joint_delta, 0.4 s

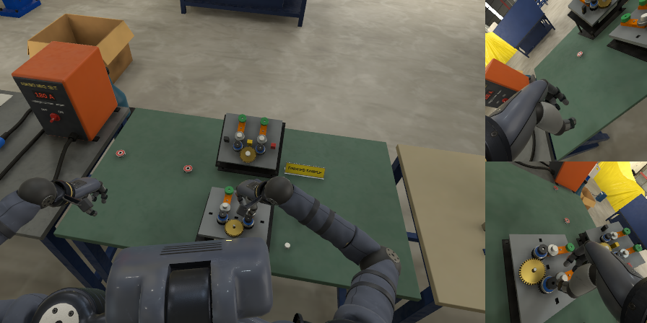R joints 57 30 -60 113 51 -77 26, 502 -21 131, 1 0 -100, 73 69 1, 17, tips 15 24 124, 15 69 125, 6 43 74, -9 40 66, -21 39 59. L joints 108 103 -106 127 77 -57 17, 412 409 173, 1 0 -100, -98 17 -1, 17, tips 15 -25 125, 15 -69 126, 7 -43 74, -10 -40 66, -21 -39 59. Torso joints 722. Base. Camera -34 -47 938, 67 6 -74, 13 -99 4

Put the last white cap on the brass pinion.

R453689554607590548453500t500499501i500499500m500500500r500500499l500500500 L500500501501500499501501t500500500i501500500m500500500r500500500l500499499 B500500500
